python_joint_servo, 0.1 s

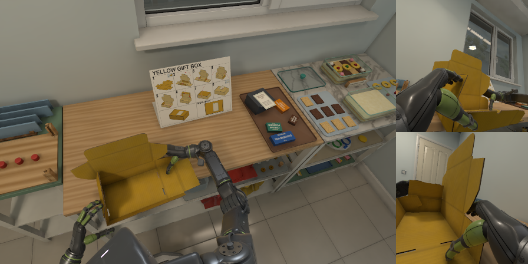R joints 35 26 -25 56 119 -76 -65, 518 -125 48, -16 76 -62, 50 61 61, 96, tips 19 -10 122, 20 98 126, 4 106 125, -12 107 122, -28 105 102. L joints -29 10 4 114 129 -45 -72, 338 113 96, 42 -89 -20, -65 -14 -75, 96, tips 15 12 123, 21 -97 126, 4 -107 125, -12 -107 122, -27 -102 103. Torso joints 392. Base. Camera 41 -79 980, 53 -24 -82, -32 -95 7
right.servo_j([0.615, 0.453, -0.436, 0.978, 2.072, -1.318, -1.134])
right.gripper.move(0.096)
right.move_thumb(0.019, -0.010, 0.122)
right.move_index(0.020, 0.098, 0.126)
right.move_middle(0.004, 0.106, 0.125)
right.move_ring(-0.012, 0.107, 0.122)
right.move_little(-0.028, 0.105, 0.102)
left.servo_j([-0.497, 0.168, 0.077, 1.996, 2.255, -0.789, -1.255])
left.gripper.move(0.096)
left.move_thumb(0.015, 0.012, 0.123)
left.move_index(0.021, -0.097, 0.126)
left.move_middle(0.004, -0.107, 0.125)
left.move_ring(-0.012, -0.107, 0.122)
left.move_little(-0.027, -0.102, 0.103)
torso.move(0.392)
base.move(0.000, 0.000, 0.000)

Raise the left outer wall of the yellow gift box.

right.servo_j([0.607, 0.441, -0.428, 0.954, 2.078, -1.326, -1.173])
right.move_thumb(0.008, -0.015, 0.120)
right.move_index(0.021, 0.097, 0.126)
right.move_ring(-0.012, 0.107, 0.121)
left.servo_j([-0.495, 0.163, 0.071, 2.001, 2.244, -0.776, -1.260])
left.gripper.move(0.084)
left.move_thumb(0.015, 0.001, 0.124)
left.move_index(0.021, -0.092, 0.126)
left.move_middle(0.004, -0.094, 0.125)
left.move_ring(-0.012, -0.095, 0.122)
left.move_little(-0.027, -0.093, 0.107)
